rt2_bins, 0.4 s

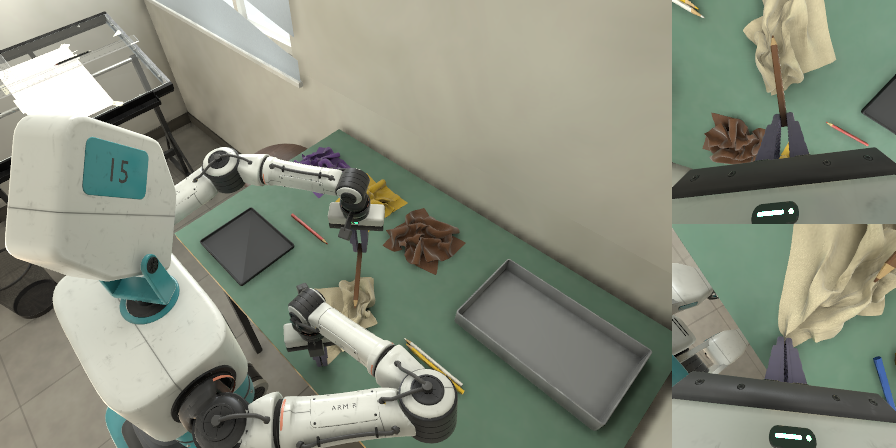R 290 -140 13, 1 0 -100, 81 -58 1, 2. L 547 -18 118, 11 7 -99, -63 78 -1, 12. Base. Camera 82 -532 1025, 40 52 -76, 74 -67 -7

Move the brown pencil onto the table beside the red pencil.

0 128 128 128 128 128 128 248 127 148 128 119 131 141 236 128 128 128
